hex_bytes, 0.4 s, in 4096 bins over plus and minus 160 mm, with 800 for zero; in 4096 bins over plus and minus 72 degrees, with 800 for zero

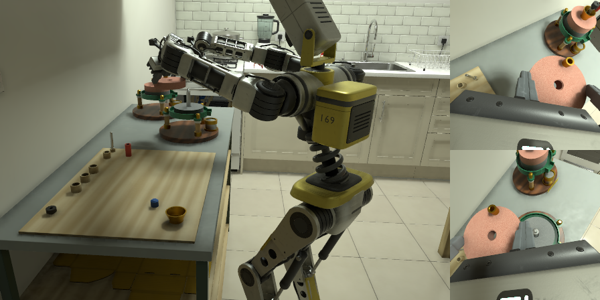R -170 309 1627, -43 75 51, 75 -2 66, 0. L -277 309 1530, -45 75 49, 74 1 67, 0. Base. Camera 575, 1 37 93, 100 -2 0

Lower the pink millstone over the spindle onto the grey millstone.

7F48B3809800800800FF27F38B3801800800800FF2800800800
